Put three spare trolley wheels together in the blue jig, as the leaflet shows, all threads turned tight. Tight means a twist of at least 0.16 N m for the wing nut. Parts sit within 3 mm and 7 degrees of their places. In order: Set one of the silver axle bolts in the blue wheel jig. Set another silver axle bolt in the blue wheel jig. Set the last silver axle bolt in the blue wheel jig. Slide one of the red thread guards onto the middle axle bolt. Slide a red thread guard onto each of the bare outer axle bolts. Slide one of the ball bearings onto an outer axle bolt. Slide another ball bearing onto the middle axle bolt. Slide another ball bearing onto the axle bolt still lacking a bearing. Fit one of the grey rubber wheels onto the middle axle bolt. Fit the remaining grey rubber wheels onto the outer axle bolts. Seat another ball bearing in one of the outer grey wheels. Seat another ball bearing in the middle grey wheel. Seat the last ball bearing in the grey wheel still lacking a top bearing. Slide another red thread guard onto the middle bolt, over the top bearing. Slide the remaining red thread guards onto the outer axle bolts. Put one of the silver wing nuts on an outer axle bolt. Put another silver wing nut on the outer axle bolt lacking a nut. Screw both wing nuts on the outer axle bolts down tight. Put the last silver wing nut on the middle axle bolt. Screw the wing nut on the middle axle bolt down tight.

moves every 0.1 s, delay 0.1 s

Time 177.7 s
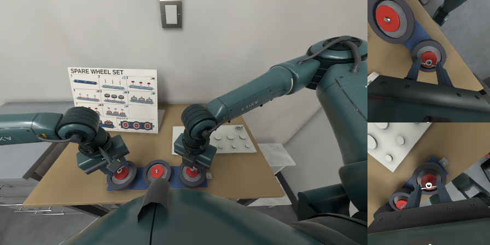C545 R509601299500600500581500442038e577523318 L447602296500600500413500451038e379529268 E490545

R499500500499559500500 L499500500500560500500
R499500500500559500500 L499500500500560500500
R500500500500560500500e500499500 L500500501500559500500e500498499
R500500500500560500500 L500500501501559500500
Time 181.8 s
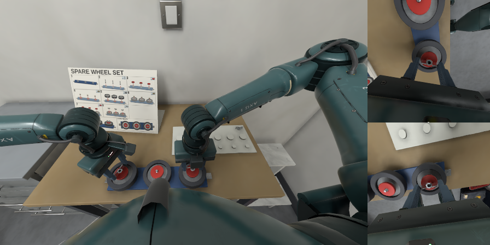C545 R509602299501600500600499508046e578525318 L447602296500600500465500406046e379530268 E490545

R500500500500500500460 L500500500500500500460
R500500500500500500490
R500500500500504500490 L500500500500505500500
R500501500500525500490e500497499 L500500500500525500500e500497501
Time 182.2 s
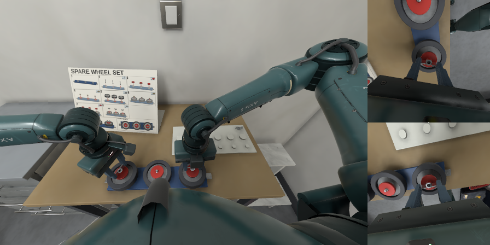C545 R509602299501600500600499508038e578525318 L447602296500600500465500406038e379530268 E490545

R500501500500547500500 L500500500500547500500
R500501500500557500500 L500500500500557500500
R500501500500559500500e500499500 L500500500500559500500e500498500
R499501500500560500500 L500500500500559500500
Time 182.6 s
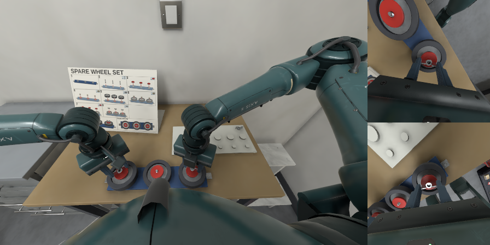C545 R509601299500600500587500451038e578524318 L447602296500600500419500441038e379530268 E490545

R499501500500559500500 L500500500501559500500
R499501500500559500500e500500500 L499500500501559500500e501498500
R500501500500560500500 L499500500500560500500
R500501500500559500500 L500500501500560500500
